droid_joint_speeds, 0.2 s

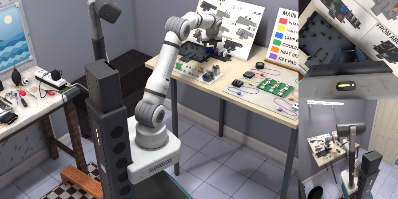R joints -23 34 79 20 48 -48, 671 309 841, 21 37 -90, 86 -50 0, 44. Torso joints 273. Base. Camera -693 -1308 1968, 41 71 -57, 84 -54 -7

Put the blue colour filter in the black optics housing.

[0.00, 0.00, -0.01, 0.00, 0.01, 0.01, 0.54, 0.000, 0.000, 0.000, 0.00]
